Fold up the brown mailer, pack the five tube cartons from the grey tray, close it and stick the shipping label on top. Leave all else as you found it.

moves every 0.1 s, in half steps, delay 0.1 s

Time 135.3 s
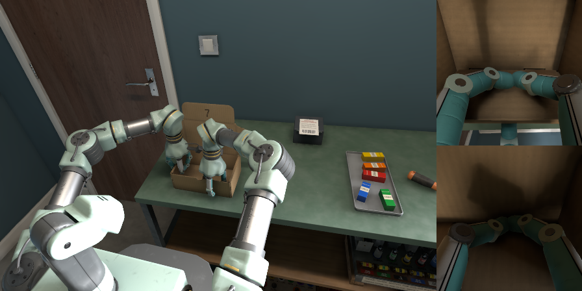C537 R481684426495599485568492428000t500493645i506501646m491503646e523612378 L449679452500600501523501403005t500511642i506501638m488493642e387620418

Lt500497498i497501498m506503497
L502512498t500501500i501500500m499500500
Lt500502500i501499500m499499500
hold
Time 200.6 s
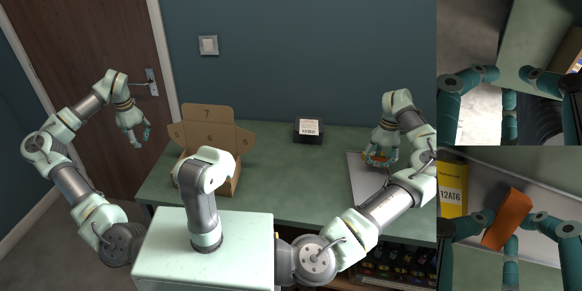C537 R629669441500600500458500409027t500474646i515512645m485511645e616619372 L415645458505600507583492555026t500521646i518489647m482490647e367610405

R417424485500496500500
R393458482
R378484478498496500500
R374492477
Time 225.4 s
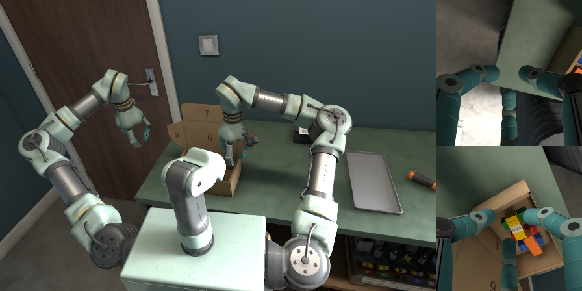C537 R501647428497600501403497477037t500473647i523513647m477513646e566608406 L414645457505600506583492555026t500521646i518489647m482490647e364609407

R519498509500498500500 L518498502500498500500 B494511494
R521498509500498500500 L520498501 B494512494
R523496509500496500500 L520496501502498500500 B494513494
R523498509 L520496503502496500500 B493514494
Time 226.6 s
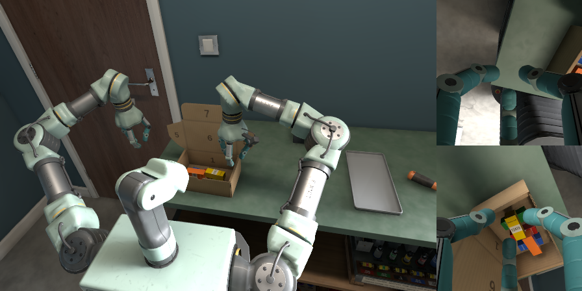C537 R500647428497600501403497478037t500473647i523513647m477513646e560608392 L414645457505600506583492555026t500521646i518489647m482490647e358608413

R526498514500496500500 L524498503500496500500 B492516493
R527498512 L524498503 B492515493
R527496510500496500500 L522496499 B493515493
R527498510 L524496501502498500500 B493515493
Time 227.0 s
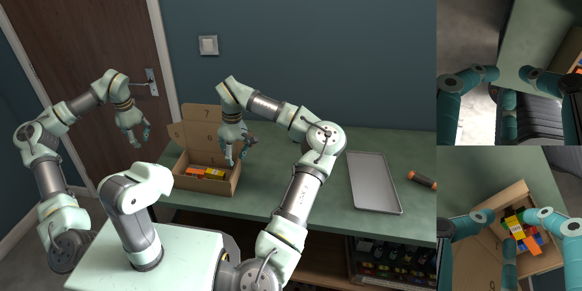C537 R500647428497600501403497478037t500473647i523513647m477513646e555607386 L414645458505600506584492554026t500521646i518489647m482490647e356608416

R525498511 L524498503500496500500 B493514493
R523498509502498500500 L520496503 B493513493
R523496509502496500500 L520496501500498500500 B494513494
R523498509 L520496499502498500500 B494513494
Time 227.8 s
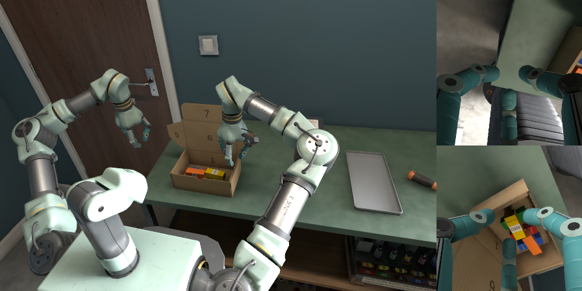C537 R500647428496600501403497478037t500473647i523513647m477513646e549607378 L414645458505600507584492554026t500521646i518489647m482490647e354607419

R515498506 L512498500 B496508496
R511498506 L510498501 B497507496
R510498503500498500500 L508496499 B497505497
R508498501 L508496497500498500500 B498504498
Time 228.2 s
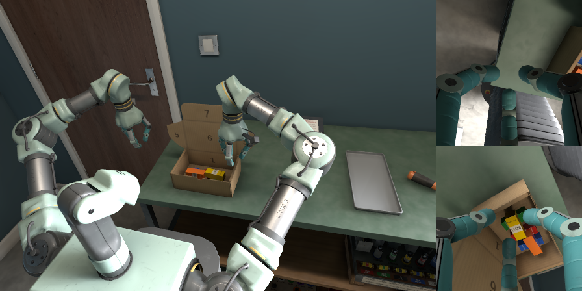C537 R500647428496600501402497478037t500473647i523513647m477513646e547607376 L415645458505600507584492554026t500521646i518489647m482490647e353607420

R506498499 L506496497 B498503499
R504498499 L506496497 B499503499
hold
hold
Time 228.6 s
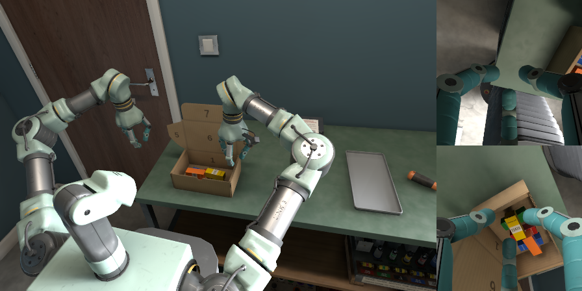C537 R500647428496600501403497478037t500473647i523513647m477513646e545607375 L415645458505600506583492555026t500521646i518489647m482490647e353607421

hold
hold
hold
hold
R507488505508486501500t500499500i501500500m499500500 L513482506497488492500t500507500i506497500m494497500
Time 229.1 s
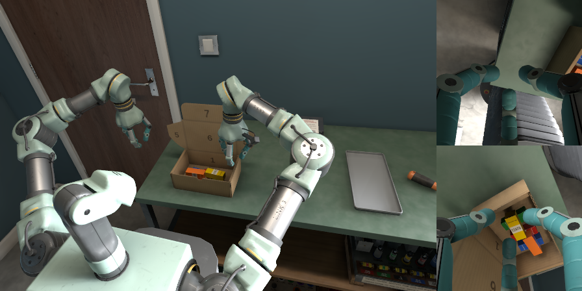C537 R501648428496600501403497478037t500473647i523513647m477513646e545607375 L415645458505600506583492555026t500521646i518489647m482490647e353607421

R517480512514474504500 L526466516492476481500
R524472515520464505500 L536456521491470475500
R524474515520464505500 L536456521492468473500
R524472515520462505500 L536456519492468473500m499499500
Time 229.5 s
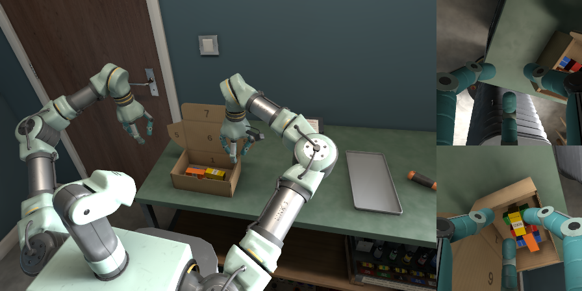C537 R503644431494599508408497462039t500473647i524513647m476513646e548606372 L420639461516599504574486566038t500528646i523486647m477487647e356607422

R522472517520464505500 L536458521490468472500
R524472517520464505500 L537464523490468472500
R522472517520464505500 L543470524491468475500
R524472517520462505500 L547480524491466475500
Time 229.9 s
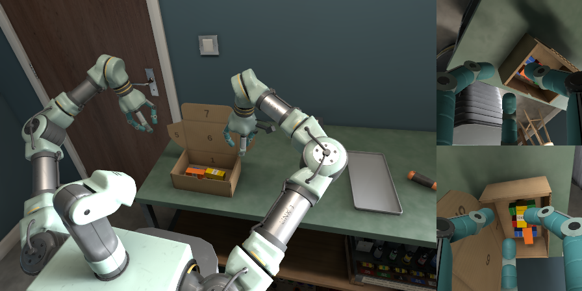C537 R507640435488598518419501441039t500473647i524513647m476513646e552607369 L427633465532595502555479581039t500528646i524486647m476486647e360608424

R522474517520462505500 L553486527492466473500
R524476517520464505500 L555496530492468473500
R522476519520464505500 L555500530491470475500
R519478521520464505500 L536500519494480483500
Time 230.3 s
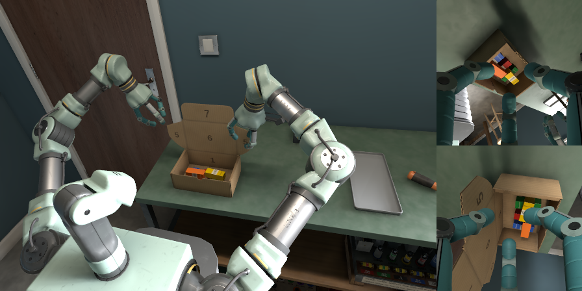C537 R511635439479594526435507424039t500473647i524513647m476513646e554608366 L437630471547588505533477591039t500528646i524486647m476486647e364613427

R519480523520464505500 L517498508
R521484525520464505500
R520484529520464505500
R520488535522462505500
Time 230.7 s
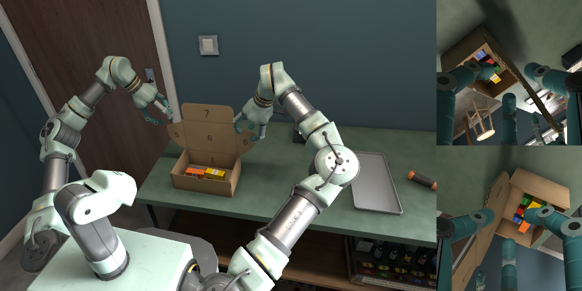C537 R515632444470590531454515412039t500473647i524513647m476513646e556610366 L441631473551586507526477594039t500528646i524486647m476486647e365615428

R517492539520464505500
R513498526514476504500
hold
R500496500
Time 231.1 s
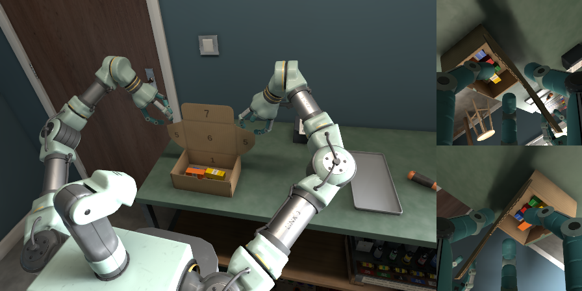C537 R518631450461586534471523407039t500473647i524513647m476513646e555612368 L441631473551586507526477594039t500528646i524486647m476486647e365615428

hold
hold
hold
hold
R496498497
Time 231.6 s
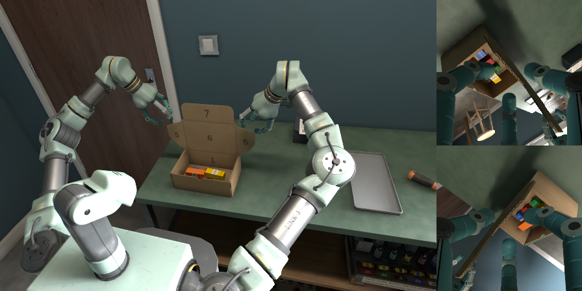C537 R518631450461585534471524407039t500473647i524513647m476513646e555612368 L441631473551586507526477594039t500528646i524486647m476486647e365615428

L498498498
hold
hold
hold
R498532498 L498534498500498500500
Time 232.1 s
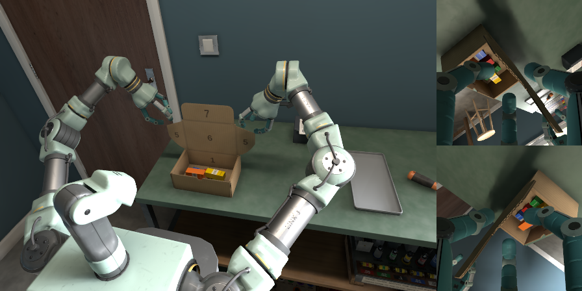C537 R518631450461585534471524407039t500473647i524513647m476513646e555612368 L441631473551586507526477594039t500528646i524486647m476486647e365615428

R498568498 L498568498
R500594498 L498594498
R500590498 L500590498
R499560496 L501560496
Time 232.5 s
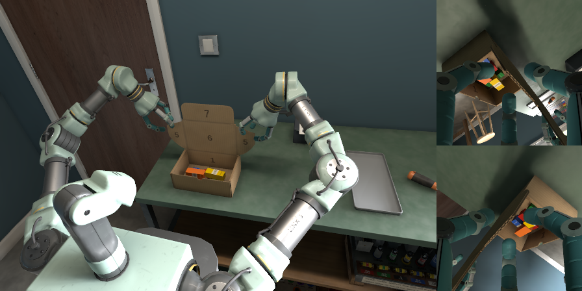C537 R518641450461586534471524407039t500473647i524513647m476513646e558619368 L440641473551586507525477594039t500528646i524486647m476486647e362622429

R499526496 L499526496
L499502496500500498500
Rt500504500i496498500m503498500 Lt500496500i496502500m504502500
Rt500505500i495497500m504498500 Lt500495500i495503500m504503500
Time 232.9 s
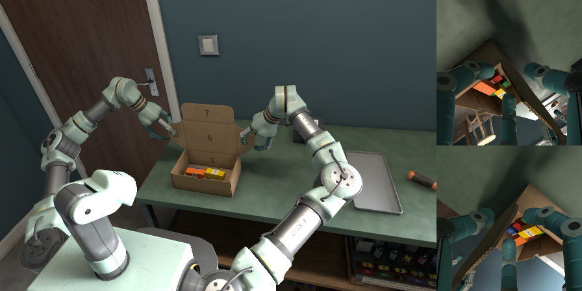C537 R518649450461585534471524407039t500473647i524513647m476513646e560624367 L441649473551586507525477594039t500528646i524486647m476486647e359627430

Rt500505500 Lm504503500
Rt500505500i495497500m504498500 Lt500495500i495503500m504503500
Rt500505500i495497500m504498500 Lt500495500i495503500m505502500
Rt500505500i495497500m504498500 Lt500495500i495503500m505502500
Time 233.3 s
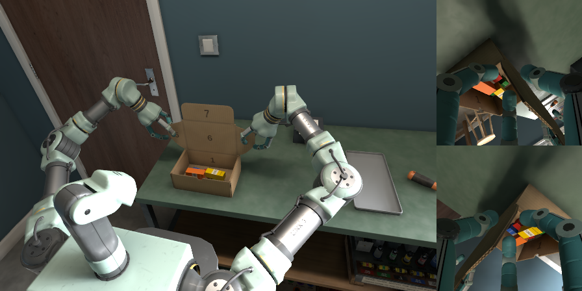C537 R518649450461585534471524407028t500478647i519511647m480511646e560624367 L441649473551586507525477594029t500523646i519489647m481489647e359627430

Rt500505500i495497500m504498500 Lt500495500i495503500m505502500
Rt500505500i495497500m504498500 Lt500495500i495503500m505503500
Rt500505500i495497500m504498500 Lt500495500i495503500m505503500
Rt500505500i495497500m504498500 Lt500495500i495503500m505503500
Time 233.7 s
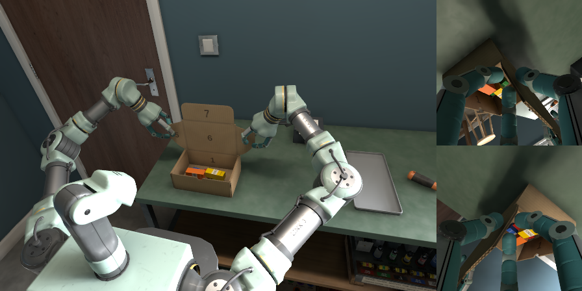C537 R518649450461585534471524407015t500485647i512507647m485509647e560624367 L441649473551586507525477594014t500515646i513493647m487492647e359627430

Rt500505500i495497500m504497500 Lt500495500i495503500m505503500
Rt500500499i494497499m504497500 Lt500499500i494503499m505503500
Rt500499499i494496499m504497500 Lt500501500i494504499m505503500
Rm505498500 Lt500498499i497502498m502501499
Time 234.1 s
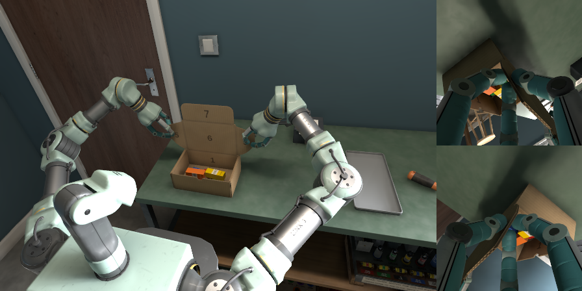C537 R518649450461585534471524407007t500487647i508506648m489506647e560624367 L441649473551586507525477594005t500513647i508494648m492495647e359627430

Rm505498500 Lt500492497i492506495m507504495
Rm505497500 Lt500487494i486509490m513508490
Rt500503499i494496497m504498498 Lt500484492i482511487m517510488
Rt500509496i487492492m510495493
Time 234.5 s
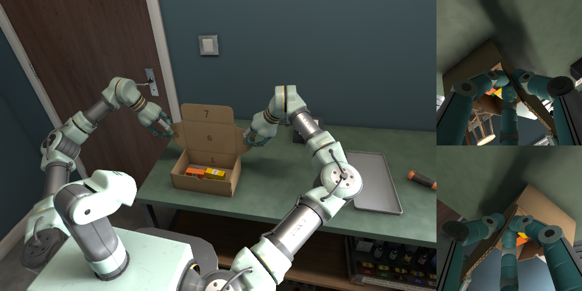C537 R518649450461585534471524407004t500486647i506504648m493504648e560624367 L441649473551586507525477594001t500511647i506495647m494497646e359627430

Rt500514493i481489487m516492488
Rt500514492i480489485m517491487
Rt500514493i480488486
hold
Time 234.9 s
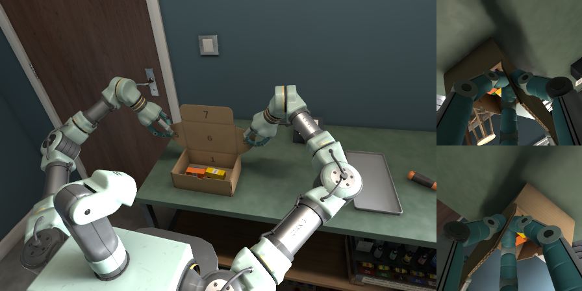C537 R518649450461586534471524407000t500488646i505503647m494502646e560624367 L441649473551586507525477594000t500510646i505495646m494496646e359627430

hold
R497496494493514505500 L499496492492486499500
R493496489488526511500 L500496488484474498500
R490496487484536514500m516492489 L500496484480464497500
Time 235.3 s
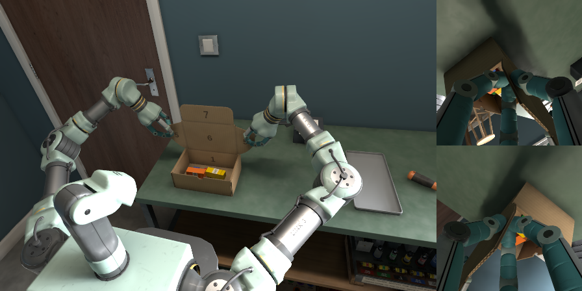C537 R517649450461586534467521408000t500488646i505503647m494502646e560624367 L441649472551586507521480596000t500510646i506495646m495496646e359628430

R490496487484536514500 L502496482478464497500
R488496486484536514500 L502496482478464497500
R488496486484536514500 L502496482478464497500
R488496486484538514500 L502496482478464497500
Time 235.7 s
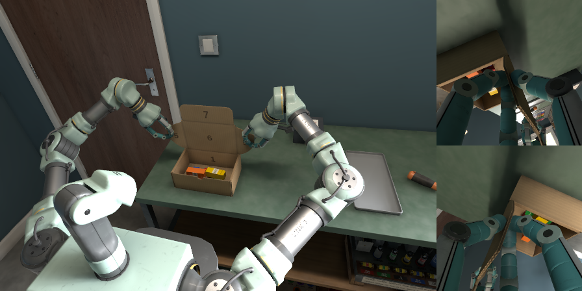C537 R516649448461586534445508417000t500488646i505502647m495503645e561624366 L441648470551586507498493600000t500510646i506497646m495496646e358628430

R486496486484538516500i480490486 L503496480478464497500
R484498486484536516500 L505498478478464495500
R482498483484536516500 L507500477478464495500
R480500483484536516500 L509500475478464495500
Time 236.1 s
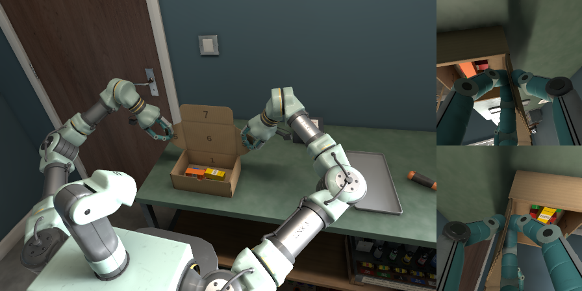C537 R514648445461586534427494432000t500488646i506501647m496503645e562625365 L441648467551586507475507596000t500510646i507497646m496496645e357630429

R478502483484536516500 L511500475478464495500
R478502485486536514500 L511500475480464495500
R476502485486538514500 L511502475480464495500
R476504485486538514500 L509504475480464495500
